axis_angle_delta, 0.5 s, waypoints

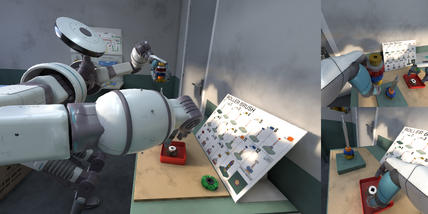R 628 -319 908, -27 29 -92, 73 69 0, 49, tips 22 12 152, 21 108 155, 9 54 93. L 591 47 1125, 0 -53 -85, -100 1 0, 47, tips 21 -24 153, 30 -92 155, 6 -92 154. Base. Camera 494 -872 1262, 11 94 -33, 99 -10 5

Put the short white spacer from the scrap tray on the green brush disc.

right position: -0.1 0.1 -0.7; rotation: -0.73 -0.68 0.00 11.7; gripper: 2.5; thumb: 0.2 1.5 -1.9; index: 0.2 -1.6 -1.5; middle: 0.0 0.0 0.0
left position: 0.0 0.0 0.1; gripper: 3.2; thumb: 0.3 -3.6 -1.0; index: -0.1 2.4 -0.6; middle: 0.1 1.3 -0.3
base: 0.0 0.0 0.0
